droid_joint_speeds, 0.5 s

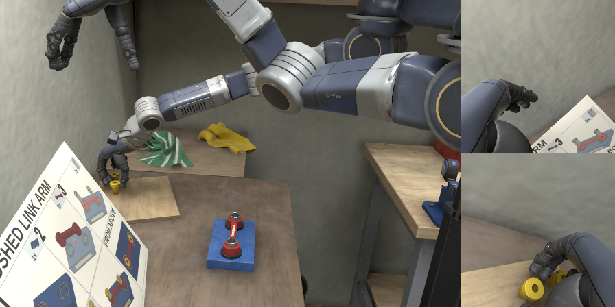R joints 37 70 -97 45 49 -45 54, 681 -360 909, 0 1 -100, 90 -44 0, 37, tips 15 21 124, 24 73 126, 7 73 125, -10 40 66, -22 39 59. L joints -49 87 36 65 -57 -98 0, 587 -23 1293, 0 0 -100, -100 0 0, 96, tips 15 12 123, 21 -106 124, 4 -106 125, -13 -107 122, -28 -104 102. Torso joints 692. Base. Camera 355 652 1415, 1 -93 -37, -100 -3 4

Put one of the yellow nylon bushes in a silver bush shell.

[0.00, 0.00, 0.00, 0.00, 0.00, 0.00, 0.00, 0.73, 0.000, 0.010, 0.000, 0.000, -0.017, 0.000, 0.000, -0.010, 0.000, 0.000, 0.000, 0.000, 0.000, 0.000, 0.000, 0.00, 0.00, 0.00, 0.00, 0.00, 0.00, 0.00, 0.00, 0.000, 0.000, 0.000, 0.000, 0.000, 0.000, 0.000, 0.000, 0.000, 0.000, 0.000, 0.000, 0.000, 0.000, 0.000, 0.000, 0.000, 0.000, 0.000]
